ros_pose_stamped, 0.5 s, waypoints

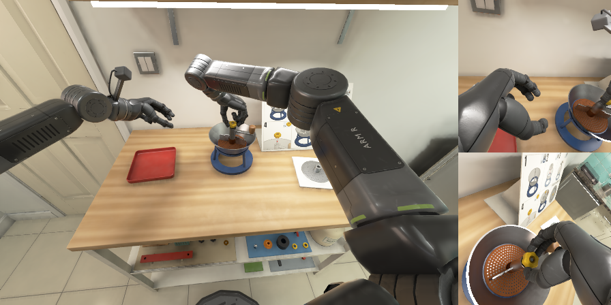R 594 -230 198, 0 -1 -100, -1 -100 1, 24, tips 14 27 125, 24 66 126, 6 66 126, -10 40 66, -21 39 59. L 614 -9 242, -7 -70 -71, -100 9 0, 40, tips 15 -19 124, 24 -74 125, 7 -75 125, -10 -41 66, -21 -39 60. Base. Head -20 41. Camera 87 -28 550, 69 -26 -68, -34 -94 1
right_pose: {position: {x: 0.5941, y: -0.2297, z: 0.1978}, orientation: {x: 1.000, y: -0.004, z: 0.001, w: 0.004}}
right_gripper: {position: 0.0242}
right_thumb: {thumb_x: 0.0142, thumb_y: 0.0269, thumb_z: 0.1245}
right_index: {index_x: 0.0241, index_y: 0.0659, index_z: 0.1255}
right_middle: {middle_x: 0.0061, middle_y: 0.0662, middle_z: 0.1257}
right_ring: {ring_x: -0.0098, ring_y: 0.0398, ring_z: 0.0657}
right_little: {little_x: -0.0208, little_y: 0.0385, little_z: 0.0595}
left_pose: {position: {x: 0.6144, y: -0.0089, z: 0.2421}, orientation: {x: 0.623, y: -0.683, z: 0.257, w: 0.282}}
left_gripper: {position: 0.0403}
left_thumb: {thumb_x: 0.0153, thumb_y: -0.0192, thumb_z: 0.1243}
left_index: {index_x: 0.0237, index_y: -0.0745, index_z: 0.1255}
left_middle: {middle_x: 0.0065, middle_y: -0.0746, middle_z: 0.1252}
left_ring: {ring_x: -0.0098, ring_y: -0.0407, ring_z: 0.0662}
left_little: {little_x: -0.0214, little_y: -0.0391, little_z: 0.0601}
base: {forward: 0.0000, left: 0.0000, turn_left: 0.000}
head: {pan: -0.346, tilt: 0.719}

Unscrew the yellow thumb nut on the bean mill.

right_pose: {position: {x: 0.5948, y: -0.2300, z: 0.1985}, orientation: {x: 0.968, y: 0.252, z: 0.000, w: 0.002}}
right_gripper: {position: 0.0071}
right_thumb: {thumb_x: 0.0158, thumb_y: 0.0394, thumb_z: 0.1214}
right_index: {index_x: 0.0230, index_y: 0.0567, index_z: 0.1237}
right_middle: {middle_x: 0.0060, middle_y: 0.0601, middle_z: 0.1231}
right_ring: {ring_x: -0.0098, ring_y: 0.0401, ring_z: 0.0609}
right_little: {little_x: -0.0199, little_y: 0.0389, little_z: 0.0559}
left_pose: {position: {x: 0.6141, y: -0.0092, z: 0.2432}, orientation: {x: 0.623, y: -0.683, z: 0.257, w: 0.282}}
left_gripper: {position: 0.0406}
left_thumb: {thumb_x: 0.0153, thumb_y: -0.0187, thumb_z: 0.1243}
left_index: {index_x: 0.0238, index_y: -0.0742, index_z: 0.1256}
left_middle: {middle_x: 0.0068, middle_y: -0.0749, middle_z: 0.1254}
left_ring: {ring_x: -0.0099, ring_y: -0.0403, ring_z: 0.0656}
left_little: {little_x: -0.0207, little_y: -0.0389, little_z: 0.0595}
base: {forward: 0.0001, left: 0.0000, turn_left: 0.001}
